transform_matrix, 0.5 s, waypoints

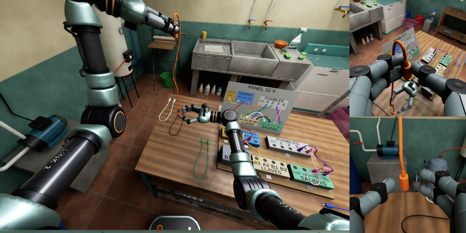R 618 -49 231, 32 93 -19, 95 -31 7, 32, tips 0 -25 146, 12 24 146, -12 24 147. L 584 5 639, 28 -87 -40, -94 -33 6, 6, tips 0 11 145, 12 -10 146, -12 -13 147. Base. Head 0 48. Camera 134 0 747, 67 0 -74, 0 -100 0
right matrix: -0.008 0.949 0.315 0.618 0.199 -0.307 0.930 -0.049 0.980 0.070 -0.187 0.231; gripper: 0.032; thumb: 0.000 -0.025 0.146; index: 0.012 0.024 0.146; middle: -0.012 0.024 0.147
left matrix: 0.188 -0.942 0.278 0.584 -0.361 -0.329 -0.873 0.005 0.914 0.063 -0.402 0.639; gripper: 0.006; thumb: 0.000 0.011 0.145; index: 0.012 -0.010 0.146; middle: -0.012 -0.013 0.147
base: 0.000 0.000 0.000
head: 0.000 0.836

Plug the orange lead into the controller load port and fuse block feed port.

right matrix: 0.020 0.946 0.323 0.621 0.222 -0.319 0.921 -0.032 0.975 0.053 -0.216 0.225; gripper: 0.024; thumb: 0.000 -0.020 0.146; index: 0.012 0.020 0.146; middle: -0.012 0.019 0.147
left matrix: 0.187 -0.942 0.278 0.584 -0.361 -0.329 -0.872 0.005 0.914 0.063 -0.402 0.639; gripper: 0.000; thumb: 0.000 0.001 0.140; index: 0.012 -0.003 0.143; middle: -0.012 -0.005 0.144
